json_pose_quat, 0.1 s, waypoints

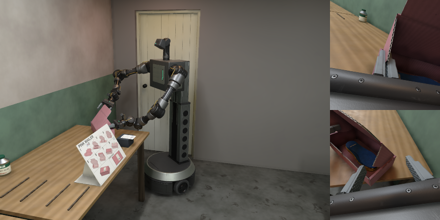R 618 -197 159, 75 48 -45, 64 -70 33, 89. L 679 92 99, 100 -2 -6, -2 -100 5, 2. Base. Camera 1276 1989 816, -50 -82 -28, -85 52 1
{"right": {"position": [0.618, -0.197, 0.159], "rotation": [0.050, -0.759, -0.385, -0.522], "gripper": 0.089}, "left": {"position": [0.679, 0.092, 0.099], "rotation": [0.025, 0.728, 0.013, 0.685], "gripper": 0.002}, "base": [0.000, 0.000, 0.000]}

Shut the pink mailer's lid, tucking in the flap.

{"right": {"position": [0.635, -0.196, 0.183], "rotation": [0.061, -0.755, -0.433, -0.489], "gripper": 0.093}, "left": {"position": [0.679, 0.092, 0.098], "rotation": [0.025, 0.733, 0.014, 0.680], "gripper": 0.000}, "base": [0.000, 0.000, -0.001]}
